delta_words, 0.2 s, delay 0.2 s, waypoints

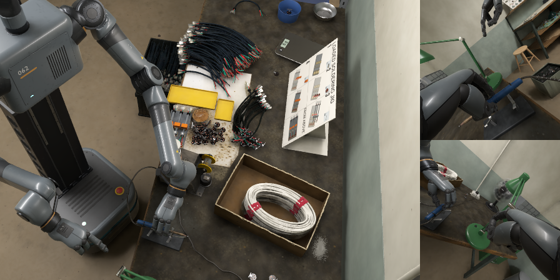R -325 1367 471, 23 97 -12, 85 -26 -46, 0, tips 35 77 94, 30 110 121, 6 40 64, -13 37 60. L -110 1488 584, -14 94 -32, 34 35 88, 12, tips 18 -32 123, 25 -61 124, 6 -61 124, -14 -59 121. Base. Camera 2322, 4 84 54, 100 -4 0

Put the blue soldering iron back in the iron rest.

R down 1 away 1t500500500i500500500m500500500r500500500 L left 2 down 20 cw 1 close 12t504465483i498523490m500514493r500505498 B500500500
